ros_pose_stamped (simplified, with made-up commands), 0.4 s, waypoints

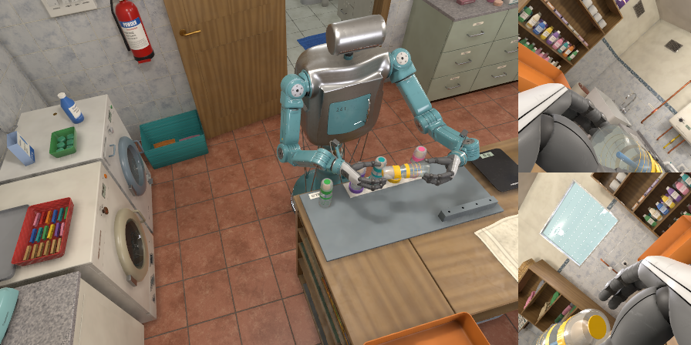R 549 -87 1133, 28 96 7, 96 -28 1, 62, tips 15 8 124, 21 85 126, 4 85 125. L 594 60 1140, -29 -96 2, -96 29 0, 44, tips 15 -16 124, 21 -75 125, 5 -74 124. Base. Camera 1172 -623 2063, -64 10 -76, 27 96 -9
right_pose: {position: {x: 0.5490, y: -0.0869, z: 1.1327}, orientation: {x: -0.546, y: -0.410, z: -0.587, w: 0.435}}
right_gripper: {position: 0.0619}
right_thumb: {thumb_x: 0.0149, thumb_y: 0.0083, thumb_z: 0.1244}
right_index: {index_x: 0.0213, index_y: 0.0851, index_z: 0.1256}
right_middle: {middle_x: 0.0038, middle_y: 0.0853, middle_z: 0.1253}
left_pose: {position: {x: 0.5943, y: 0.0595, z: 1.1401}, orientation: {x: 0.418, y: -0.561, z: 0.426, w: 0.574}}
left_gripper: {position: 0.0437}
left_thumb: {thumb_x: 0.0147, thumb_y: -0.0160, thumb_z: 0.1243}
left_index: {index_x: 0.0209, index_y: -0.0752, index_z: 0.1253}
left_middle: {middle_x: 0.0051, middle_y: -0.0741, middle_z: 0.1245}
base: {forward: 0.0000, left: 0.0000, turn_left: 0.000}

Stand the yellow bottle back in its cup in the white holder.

right_pose: {position: {x: 0.5642, y: -0.0352, z: 1.1344}, orientation: {x: -0.538, y: -0.404, z: -0.594, w: 0.441}}
right_gripper: {position: 0.0624}
right_thumb: {thumb_x: 0.0151, thumb_y: 0.0089, thumb_z: 0.1244}
right_index: {index_x: 0.0213, index_y: 0.0845, index_z: 0.1256}
right_middle: {middle_x: 0.0039, middle_y: 0.0859, middle_z: 0.1253}
left_pose: {position: {x: 0.5943, y: 0.0595, z: 1.1405}, orientation: {x: 0.417, y: -0.560, z: 0.426, w: 0.575}}
left_gripper: {position: 0.0281}
left_thumb: {thumb_x: 0.0172, thumb_y: -0.0389, thumb_z: 0.1204}
left_index: {index_x: 0.0204, index_y: -0.0613, index_z: 0.1222}
left_middle: {middle_x: 0.0050, middle_y: -0.0659, middle_z: 0.1222}
base: {forward: 0.0001, left: -0.0001, turn_left: 0.000}
